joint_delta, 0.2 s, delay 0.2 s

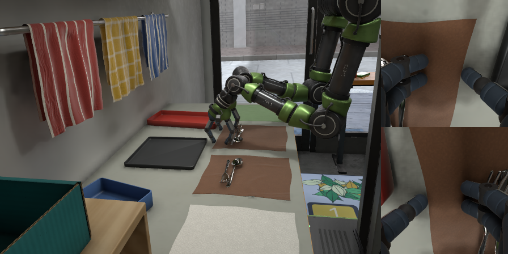R joints -22 6 107 -14 -75 -158, 527 -54 17, 0 0 -100, -100 0 0, 36, tips 0 -27 145, 12 26 147, -12 26 147. L joints -20 6 107 -14 -75 -161, 533 95 18, 1 0 -100, 100 0 1, 36, tips 0 27 145, 12 -26 146, -12 -26 147. Torso joints 549. Base. Camera 329 1328 515, 24 -91 -33, -97 -23 -6

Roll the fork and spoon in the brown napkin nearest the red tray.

R501498497500504500501t500500500i500500499m500501499 L500498497499505501499t500500500i500500500m500501499 B500500500
